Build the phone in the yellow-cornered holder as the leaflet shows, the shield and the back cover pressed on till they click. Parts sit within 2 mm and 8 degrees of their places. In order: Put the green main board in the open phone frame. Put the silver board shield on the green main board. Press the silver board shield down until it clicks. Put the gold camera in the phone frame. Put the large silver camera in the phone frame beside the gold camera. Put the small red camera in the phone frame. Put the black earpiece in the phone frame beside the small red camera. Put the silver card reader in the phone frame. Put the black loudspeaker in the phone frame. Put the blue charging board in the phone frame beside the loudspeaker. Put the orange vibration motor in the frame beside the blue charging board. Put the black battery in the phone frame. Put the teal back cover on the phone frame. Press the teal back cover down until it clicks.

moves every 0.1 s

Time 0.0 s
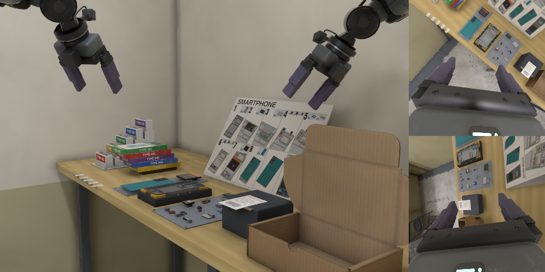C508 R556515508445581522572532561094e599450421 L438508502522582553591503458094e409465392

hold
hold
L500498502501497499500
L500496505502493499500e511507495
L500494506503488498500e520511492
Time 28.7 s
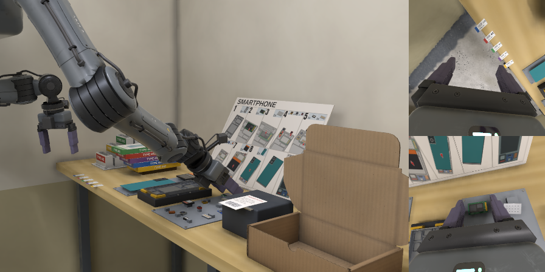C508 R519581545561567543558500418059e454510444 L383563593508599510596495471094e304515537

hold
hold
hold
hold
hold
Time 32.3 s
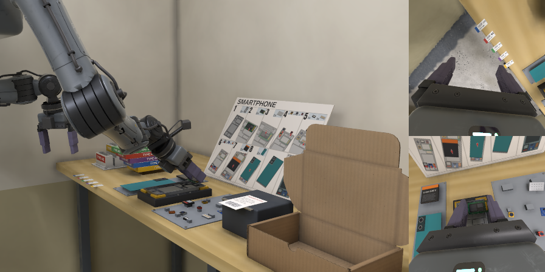C508 R493574555561567543558500418046e449513446 L383563593508599510596495471094e304515537

R489506504
R497502501
hold
hold
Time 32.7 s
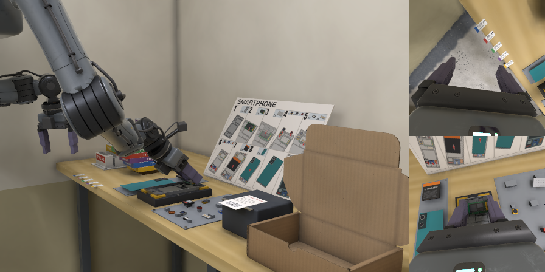C508 R492575556561567543558500418046e448514448 L383563593508599510596495471094e304515537

R499503500
R499506500
hold
hold
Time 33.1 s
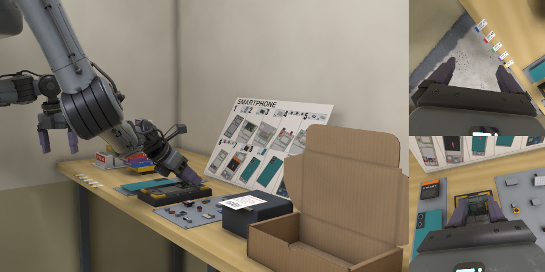C508 R491577556561567543557500418046e448514448 L383563593508599510596495471094e304515537

hold
R500500500500500500514
hold
hold
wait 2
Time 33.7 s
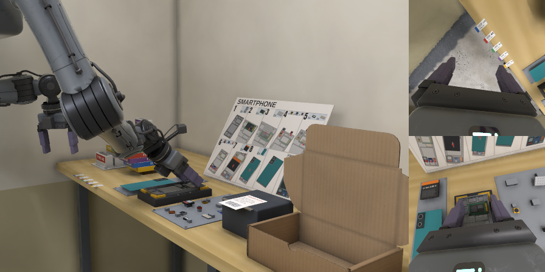C508 R491577556561567543558500418060e448514448 L383563593508599510596495471094e304515537

hold
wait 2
R507492494501501500491
R516486487501502500500
R527490477501503499500e503494482
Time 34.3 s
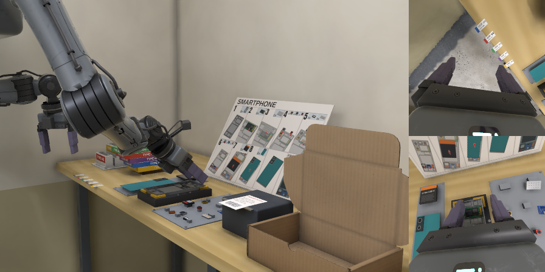C508 R495573553562566542556501417060e449513445 L383563593508599510596495471094e304515537

R533497472501504499500
R535500469501505500500
R536500468501505500500
R537499468502505499500
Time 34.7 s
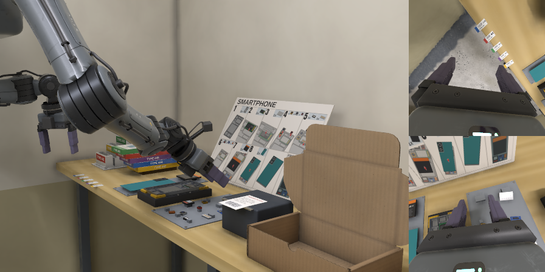C508 R510573541565565539550502414051e451509437 L383563593508599510596495471094e304515537

R536500469502505499500
R534503471501504500500
R530506474501504500500
R519513483
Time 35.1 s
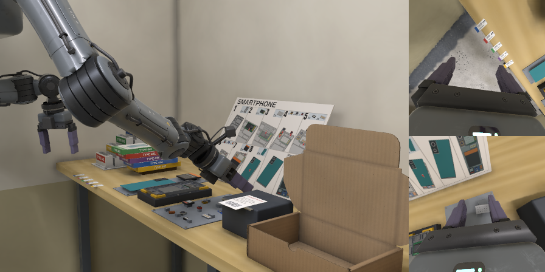C508 R527574527568564536544503410051e454506432 L383563593508599510596495471094e304515537

R507518494
R500512500
hold
hold
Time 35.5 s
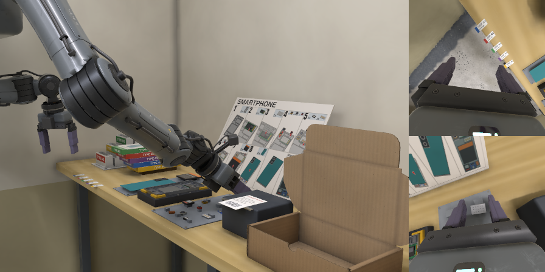C508 R527579526568564536544503410051e454506433 L383563593508599510596495471094e304515537

R500504500
R499508501
R499508501
R500507500501500500500
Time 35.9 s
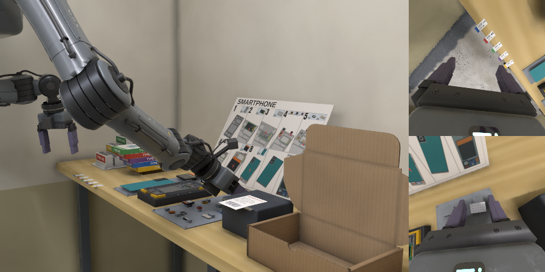C508 R527582527568564536544504410051e453507434 L383563593508599510596495471094e304515537

R500504500
hold
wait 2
R500500500500500500484
hold
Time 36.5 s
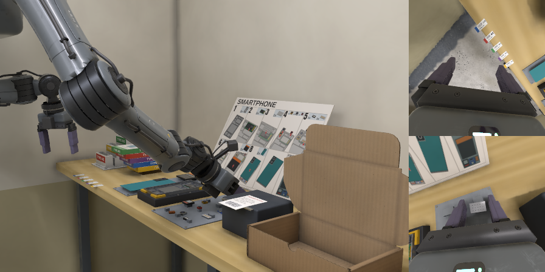C508 R527582527568564536544504410051e453508435 L383563593508599510596495471094e304515537

hold
hold
hold
hold
R499486501e499499495
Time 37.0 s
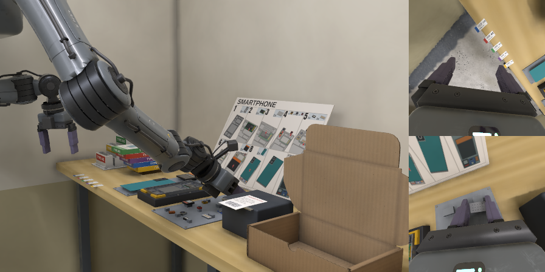C508 R527582527568564536544504410037e453508434 L383563593508599510596495471094e304515537

R496473504499500500500
R485476514497498504500
R472487526495496507500
R465495533494495509500
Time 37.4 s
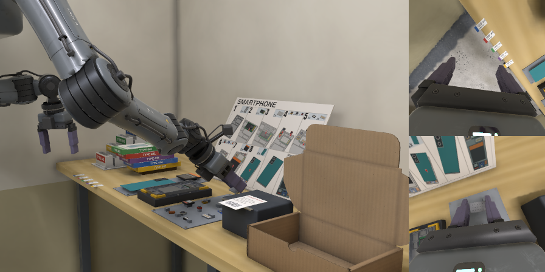C508 R522574531565567535546503411037e453507433 L383563593508599510596495471094e304515537

R462500535494495509500
R463501533494495509500e492512524
R463501532494495509500e490513527
R464501532494495509500e489513529
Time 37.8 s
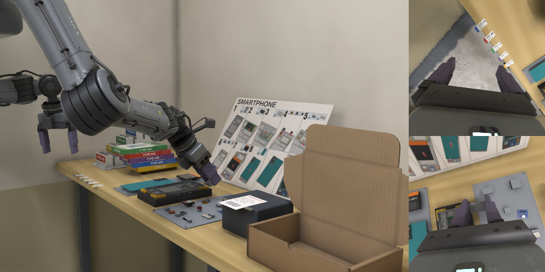C508 R505573545553578533552501415037e450512444 L383563593508599510596495471094e304515537

R467502529494495508500
R475505521496497506500
R484508513497498504500
R493506506
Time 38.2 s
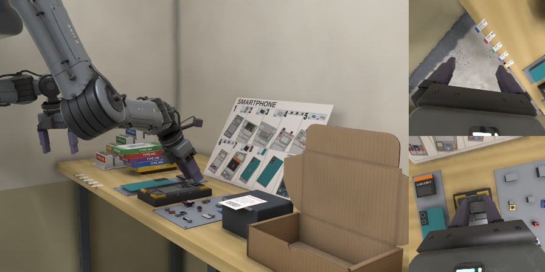C508 R492575556542586529557500418037e447515453 L383563593508599510596495471094e304515537

hold
hold
hold
R499503500
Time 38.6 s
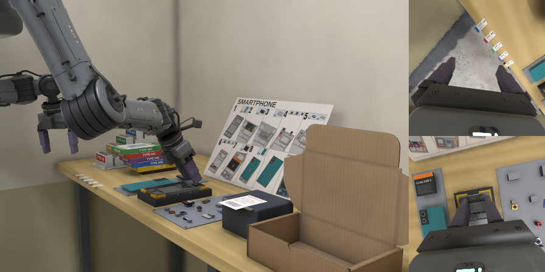C508 R491576557541586529558500418037e447515454 L383563593508599510596495471094e304515537

R499506500
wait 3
R500500500500500500513
hold
hold
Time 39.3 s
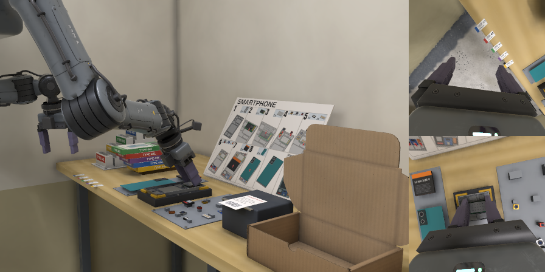C508 R491577557541586529557500418037e447515454 L383563593508599510596495471094e304515537

hold
hold
hold
hold
hold
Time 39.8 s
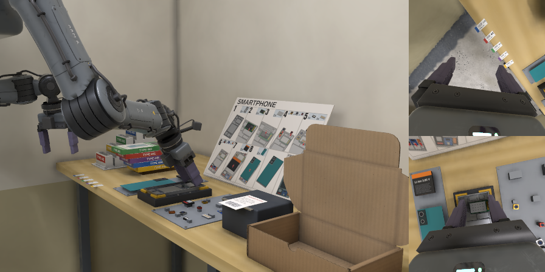C508 R491577557541586529557500418050e447515454 L383563593508599510596495471094e304515537

R500498500504500495463
R500496501507500490500
R500496499509500486500
R500497499509500486500e515490491
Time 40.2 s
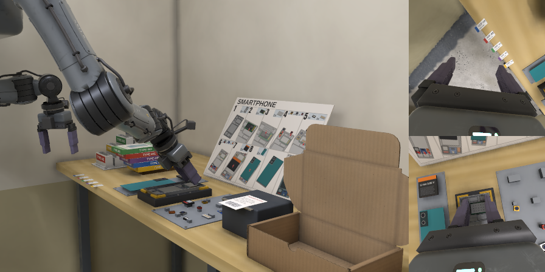C508 R491576557552577537557500418029e453511450 L383563593508599510596495471094e304515537

R500500499506500491500
R499503500
R500504500
R500503500
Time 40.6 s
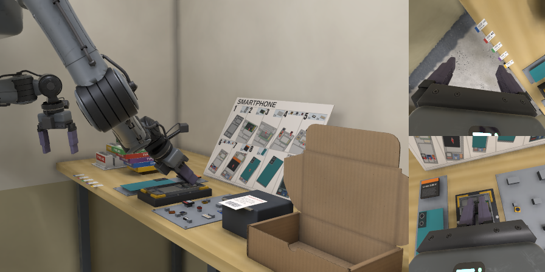C508 R491577557558571541557500418013e454510449 L383563593508599510596495471094e304515537

hold
hold
R499504499
R498506499
R498507498
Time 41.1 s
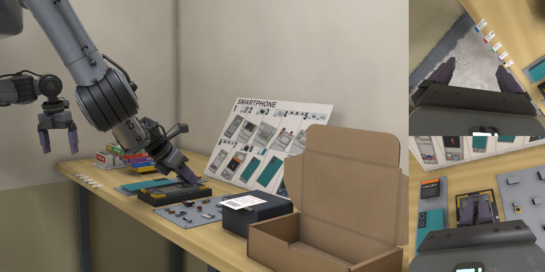C508 R491577557558570541557501418013e454510449 L383563593508599510596495471094e304515537

R497509498
R497511497
R496512496
hold
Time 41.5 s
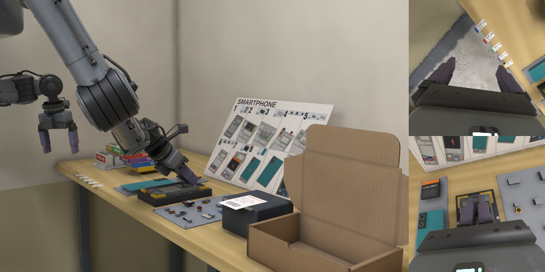C508 R491577557559569542557501418013e454511449 L384563593508599510596495471094e304515537

R495512496
hold
hold
R498508497498499502519
R498505498
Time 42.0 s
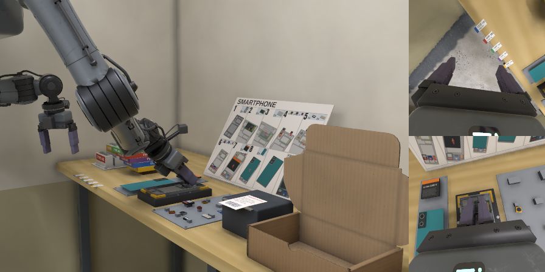C508 R491577557558570542558501418013e454511449 L383563593508599510596495471094e304515537

R499502499498500501500
R501498499
R504491493500502501500
R508486483500504500500
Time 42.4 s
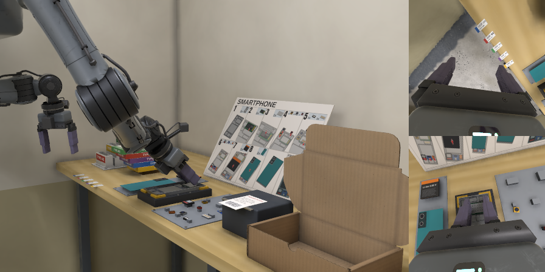C508 R491576556558570541557500418028e455510448 L383563593508599510596495471094e304515537

R514490469500507499500
R518497460501510499500
R518503459501510499500
R516508464500509499500
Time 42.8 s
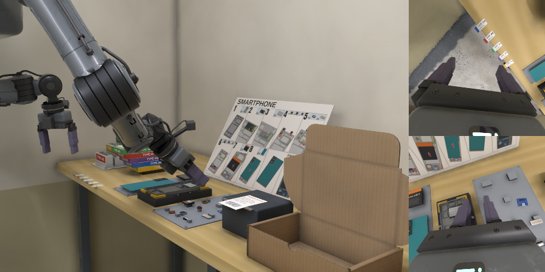C508 R499573540564569533546500411032e457506438 L383563593508599510596495471094e305515537

R510514479
R504518493e493505501
R500513499
hold
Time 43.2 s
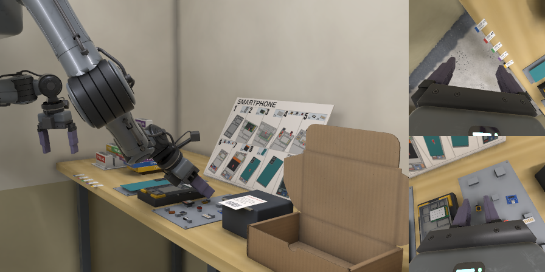C508 R501579535566569530542500409032e455507437 L383563593508599510596495471094e304515537

hold
hold
R500504500
R500508500500501500500
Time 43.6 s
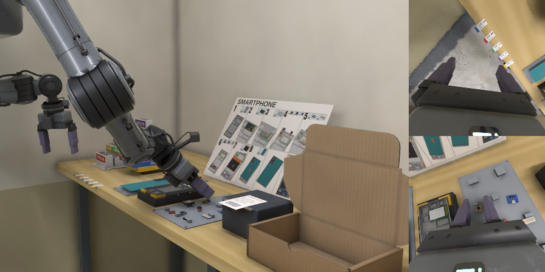C508 R501580534566569530542500409032e455507437 L383563593508599510596495471094e304515537

R501509500
R501507500
R500504500
hold
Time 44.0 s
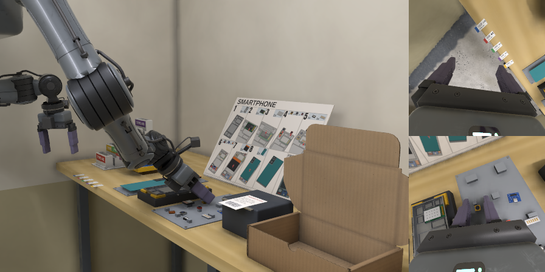C508 R502583534566569530541500409032e454508438 L383563593508599510596495471094e304515537

hold
hold
R500500500500500500479
hold
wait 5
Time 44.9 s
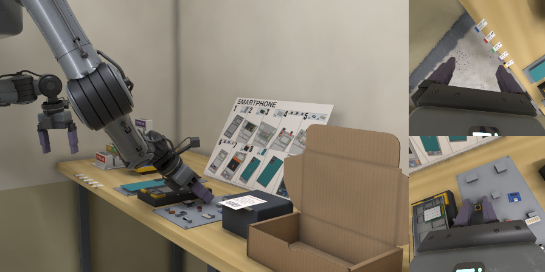C508 R502583534566569530541500409019e454508438 L383563593508599510596495471094e304515537

hold
hold
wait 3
R500486500
R498473503
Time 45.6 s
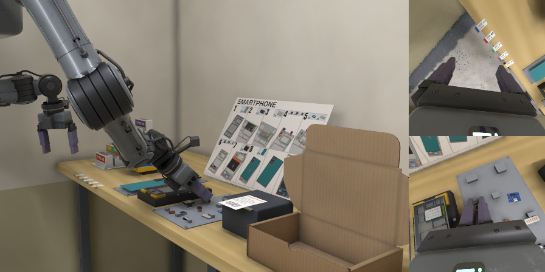C508 R501581535566569530541500409012e455508437 L383563593508599510596495471094e304515537

R492475516500497500500
R485483531500494500500
R479491541500492500500
R478498542500492500500
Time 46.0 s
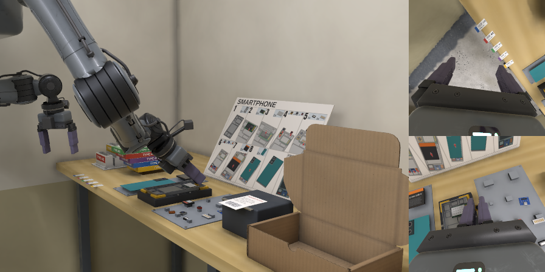C508 R495573546563569535548500412012e456508442 L383563593508599510596495471094e304515537

R479501539500492500500
R481501536500493500500
R486504526500495500500
R491507517
